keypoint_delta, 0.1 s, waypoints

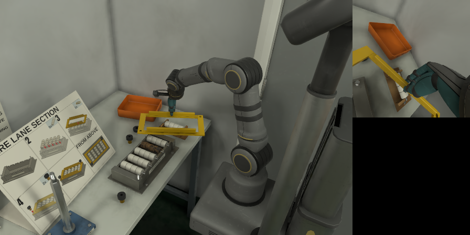R 0 699 1019, -3 99 -14, 4 14 99, 2, tips 12 31 104, 20 45 106, 5 46 104. Base. Camera 1582, 2 58 82, 100 -3 0

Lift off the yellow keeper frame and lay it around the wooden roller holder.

R544501543487498501496498491t507541472i494478487m499481488 B501500500
